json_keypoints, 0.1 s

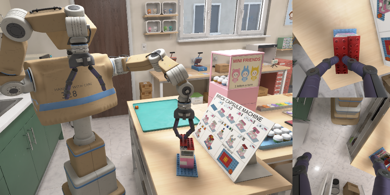R 342 -55 419, 0 0 -100, 0 100 0, 126, tips 0 -74 146, 0 74 147. L 512 315 151, 0 0 -100, 72 69 0, 6, tips 0 10 146, 0 -13 148. Base. Camera 1053 -289 629, -76 56 -33, 60 80 -4
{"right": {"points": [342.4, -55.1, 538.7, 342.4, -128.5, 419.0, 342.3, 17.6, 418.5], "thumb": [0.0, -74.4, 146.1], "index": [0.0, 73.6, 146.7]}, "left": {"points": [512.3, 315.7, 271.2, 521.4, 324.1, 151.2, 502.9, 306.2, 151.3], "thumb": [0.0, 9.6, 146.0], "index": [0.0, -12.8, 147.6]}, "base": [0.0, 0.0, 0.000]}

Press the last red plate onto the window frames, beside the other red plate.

{"right": {"points": [342.4, -55.2, 538.7, 342.3, -128.5, 418.9, 342.2, 17.6, 418.6]}, "left": {"points": [513.5, 315.8, 269.5, 521.2, 322.7, 149.5, 506.8, 308.8, 149.4], "thumb": [0.0, -5.7, 138.1], "index": [0.0, 12.6, 134.7]}}
